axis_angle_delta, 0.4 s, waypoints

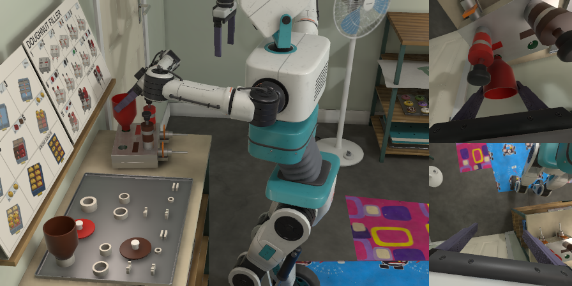R 382 -336 298, 0 0 -100, 0 100 0, 128. L 639 24 176, 70 11 -71, -15 99 0, 86. Base. Camera -351 1618 1128, 31 -79 -52, -93 -37 1

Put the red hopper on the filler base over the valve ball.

left position: 0.0 -0.1 -1.1; rotation: 0.69 0.00 -0.73 0.1; gripper: 7.6
base: 0.0 0.0 0.0
